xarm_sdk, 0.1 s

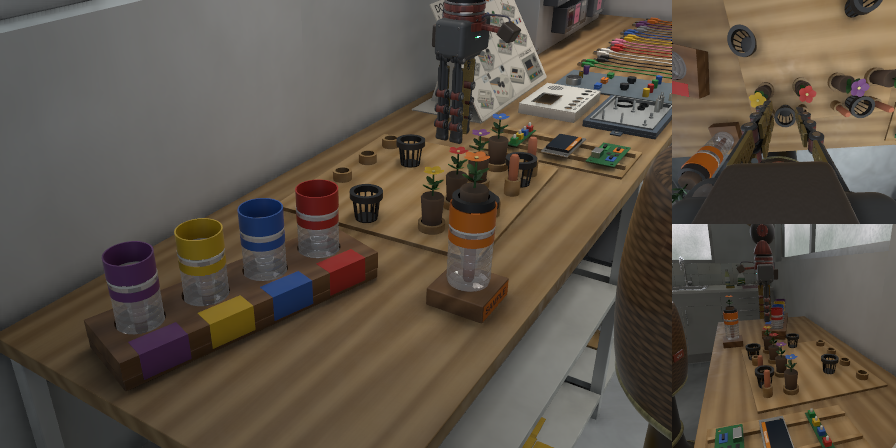R 514 95 184, 0 1 -100, 28 -96 -1, 36. Base. Camera -304 927 614, 72 -51 -47, -59 -81 -3
arm.set_servo_cartesian([514.0, 95.2, 183.7, -179.2, -0.4, 16.4])
arm.set_gripper_position(229)
base.move(0.0, 0.0, 0.0)

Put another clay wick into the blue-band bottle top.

arm.set_servo_cartesian([514.9, 37.5, 181.7, -179.8, -0.3, 18.5])
base.move(-0.1, 0.0, 0.0)
